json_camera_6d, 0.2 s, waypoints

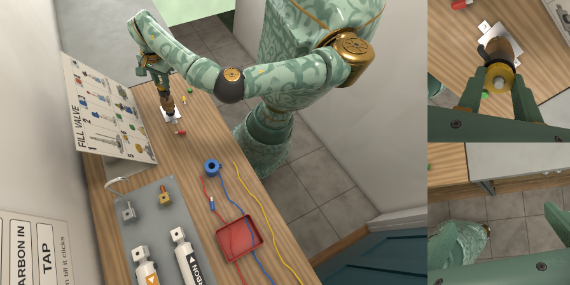R -30 -666 841, -40 59 70, -50 -78 37, 110. L -190 -214 730, -1 47 88, -88 -42 22, 33. Base. Camera 725, 1 -47 -88
{"right": {"position": [-0.030, -0.666, 0.841], "rotation": [-0.768, 0.208, -0.606, -0.503, -0.781, 0.369], "gripper": 0.110}, "left": {"position": [-0.190, -0.214, 0.730], "rotation": [-0.471, 0.776, -0.419, -0.882, -0.417, 0.218], "gripper": 0.033}, "base": [0.000, 0.000, 0.000]}

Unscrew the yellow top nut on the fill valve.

{"right": {"position": [-0.031, -0.666, 0.841], "rotation": [-0.768, 0.209, -0.606, -0.503, -0.781, 0.369], "gripper": 0.110}, "left": {"position": [-0.192, -0.212, 0.730], "rotation": [-0.011, 0.887, -0.462, -1.000, -0.013, -0.002], "gripper": 0.000}, "base": [0.000, 0.000, 0.000]}
